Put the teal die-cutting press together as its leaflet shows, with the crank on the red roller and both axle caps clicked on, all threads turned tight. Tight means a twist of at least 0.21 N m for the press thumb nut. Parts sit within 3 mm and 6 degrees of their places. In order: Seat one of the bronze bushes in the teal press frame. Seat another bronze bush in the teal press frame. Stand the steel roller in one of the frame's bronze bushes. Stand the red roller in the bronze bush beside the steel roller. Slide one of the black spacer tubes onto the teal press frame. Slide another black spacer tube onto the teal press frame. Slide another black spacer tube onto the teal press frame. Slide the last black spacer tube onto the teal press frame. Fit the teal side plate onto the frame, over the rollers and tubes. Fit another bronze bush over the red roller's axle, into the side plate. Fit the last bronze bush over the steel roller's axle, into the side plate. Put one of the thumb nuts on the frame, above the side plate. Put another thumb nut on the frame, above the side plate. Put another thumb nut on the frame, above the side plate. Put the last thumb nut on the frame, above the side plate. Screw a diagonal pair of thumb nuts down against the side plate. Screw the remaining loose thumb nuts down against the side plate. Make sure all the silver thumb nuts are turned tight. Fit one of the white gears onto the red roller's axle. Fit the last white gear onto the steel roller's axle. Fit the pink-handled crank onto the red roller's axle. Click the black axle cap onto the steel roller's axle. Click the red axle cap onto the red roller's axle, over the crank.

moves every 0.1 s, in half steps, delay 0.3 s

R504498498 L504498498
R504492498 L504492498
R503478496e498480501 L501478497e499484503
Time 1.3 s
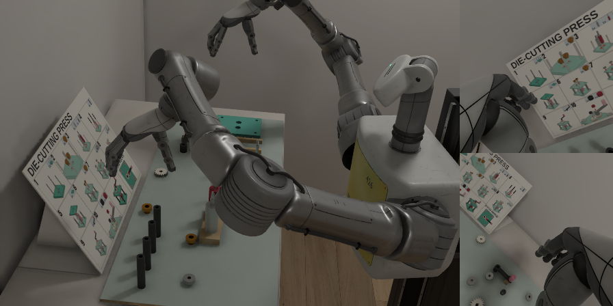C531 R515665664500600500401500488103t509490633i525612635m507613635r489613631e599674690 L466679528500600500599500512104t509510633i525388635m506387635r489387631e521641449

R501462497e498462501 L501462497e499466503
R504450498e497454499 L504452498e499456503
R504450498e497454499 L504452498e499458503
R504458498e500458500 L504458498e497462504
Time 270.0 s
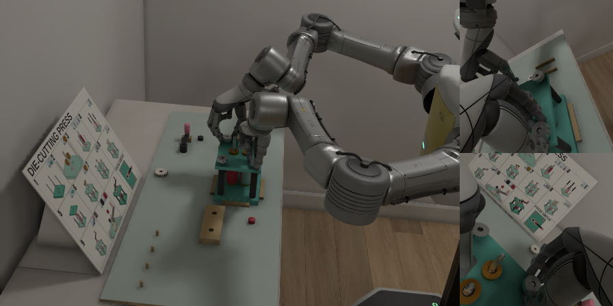C531 R512708617500600500401500487019t516533634i526569635m506568635r489545563e578660700 L530708586500600500523500403020t516468634i526432636m507432635r489456563e570656480

Rt501517495r500502499 Lt501483495r500499499
Rt501517495 L502496498t500483495r500499499
Rt500517495 Lt500483495
Rt500517495 Lt500483495
Rt500517495 Lt500483495
Rt500517495 Lt500483495
R502498498500504500500t500514496i499493498m500494497 L502496498500506500500t500486496i498510497m499505498
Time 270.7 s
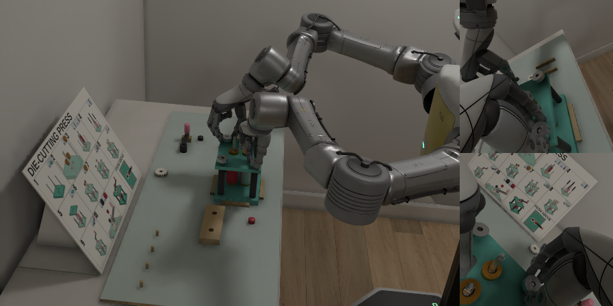C531 R512708617501600500401501487019t516533634i526569635m506568635r489547560e578660700 L530708586500600500523500403020t516467634i526431636m507432635r489454560e571656480

R502498496500538500500t500505499i499497499m500498499 L500496498500538500500t500495499i499504499m500502499e485526515
R502498496500576500500t500499500i500501500m500501500 L500496498500574500500t500501500i500499500m501500500
R502500496500538500500 L502496498500538500500m501500500
R502500498502462500500i500501500m500501500 L502498500500462500500t500502500m500500499
R506498503502414500500t500500499 L506496499498412500500i500501500m499499500
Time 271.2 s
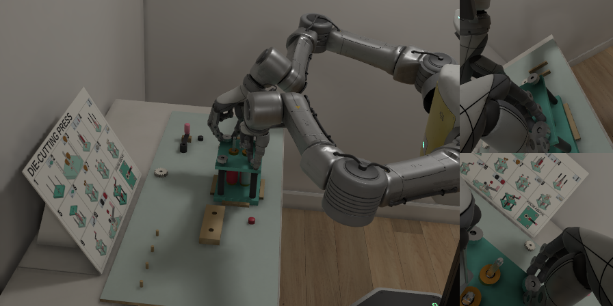C531 R512708617501600499401501514021t515531635i526570636m506569635r489547560e575660695 L530708585499600500497500400022t516468634i526429636m507431635r489454560e568660483

R504496504500400502500t500499500i500503500m500503500e533504553 L508496501500400500500t500503500i499500499m500498500e514494479
R500498502498396500500t499497500i500503500m500503500 L504498502502398502500t499503500i499498499m500497500
R500498502498396500500i500503500m500503499 L502502502502396502500
R500498502498398500500m500501500r500498503 L502500504500396502500m500499500
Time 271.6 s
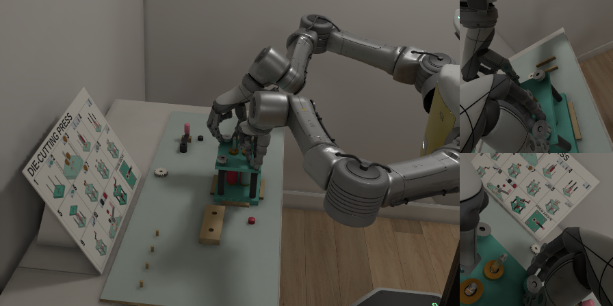C531 R512708616501600501405501468025t515530634i526571636m506572636r489547560e580660703 L530707585500600499542499409025t515470634i527428636m507429635r489454560e571657479

R498498502498398500500r500497507 L504498504500396502500t500501500r500501504
R500498502498396498500t500502500i499498500r500497511 L504496504500396502500t500498500i500502500m500501500r500503511e457494578
R500498500498392498500t501506500i499494500m500496500 L502498504498394502500t501495500i500505500m500504500
R502496498498398498500i500494500m500495500 L502498504496400502500i500505500m500505500r500501507e461462600
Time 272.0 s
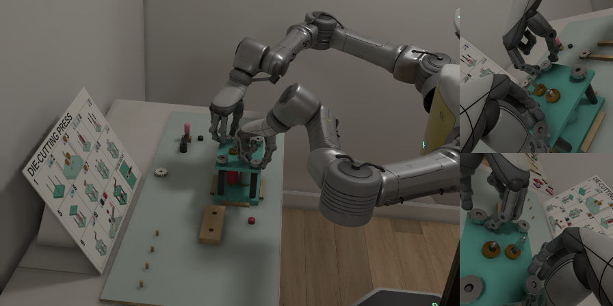C531 R512708617500600502453501412030t515528634i526574636m506574635r489545563e581661704 L530708585501600500593499463030t515472634i526425635m507427635r489454561e566660486

R504498496498470498500t501505500i500499500m500495500r500500501 L502498504496470500500t500500499i500505500m500505500e490462537
R506498497500556498500t500499500m500495500 L504496502498554500500t500501500i500505500m500505500e518500458
R508496499502598500500t500503499i499496499m500499499 L506496497500598500500t501494499i500501500m499501500
R506496497500604500500t501509498i499491498m500496498r500500498 L504498496500606502500t501488498i499503499m499504498r500500498
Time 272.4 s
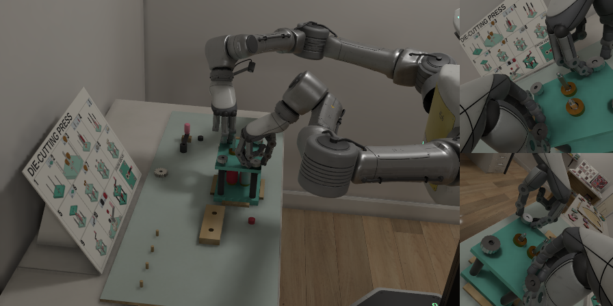C531 R511708617500600500508500400022t515531635i526571636m506569635r489544572e575665695 L530708586500600500598500518024t515471635i526431636m507432635r489456571e560654500

R504498498498604500500t502517495i499489497m500493496r500500497e521484528 L502500498502606502500t502482495i498507497m499507496r500500497
R506500497498602500500t502519494m500492497r500500497e505514510 L502500500502604500500t501483495i498510496m500508496r500500497
R504500498498602502500t502519494r500500497 L502498498502602500500t501483495i498511496r500500497
R504500496500600502500t501518495r500500497 L502498498502602498500t501484496r500500497
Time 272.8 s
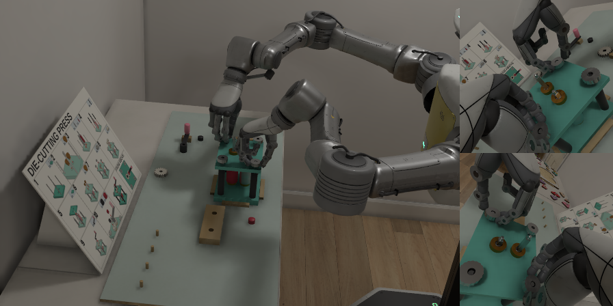C531 R512708617501600501438501421020t515532634i526569636m506569635r489544570e582658706 L531708585500600499585499448020t516468634i526431636m506432635r489456570e568657484

R504498496500600502500t501512497i499494499m500495499r500500498 L500498498502600498500t500490497i499507498m500505498r500500499
R502498496502602500500t500503500i500499500m500499500r500500501 L500498500502600500500t500498500i500502500m500501500r500500501e478536524
R502498496502588500500t500499500i500501500m500500499r500500502 L502498500504588500500t500501500i500501500m499500500r500500502
R502500496502520502500m500501500r500500502 L502498500504520498500t500501500i499500500m500499500
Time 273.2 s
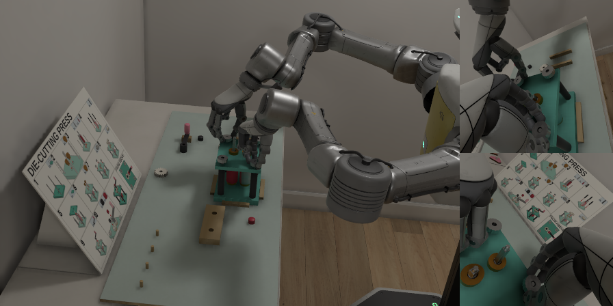C531 R512708617501600499401501483020t516533634i526569636m507569635r489544566e579661701 L530708585500600498527499404020t516467634i526430635m506432635r489456566e570655480

R502500500502444502500t500500499i500501500 L504500500500444498500t500501499i500500499
R504496504502406500500t500500499i500502500m500501500 L506498501498406500500t500502500m500499500
R504496504500398500500t500498499i500504500m500503499e531502549 L506496503500398502500t500503500i500499499m500498499
R500498502498396500500 L504498502502398502500m500498499
